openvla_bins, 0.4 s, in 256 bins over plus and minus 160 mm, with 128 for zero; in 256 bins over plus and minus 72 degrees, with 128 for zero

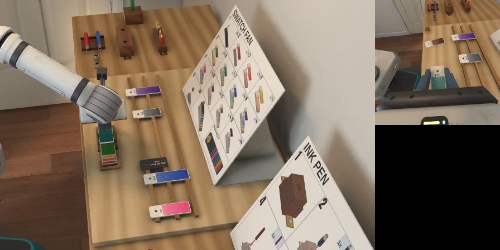R -219 -23 1530, -13 10 99, 98 -11 14, 35. Camera 1003, 0 -79 -61

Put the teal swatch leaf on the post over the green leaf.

129 129 126 128 128 128 57
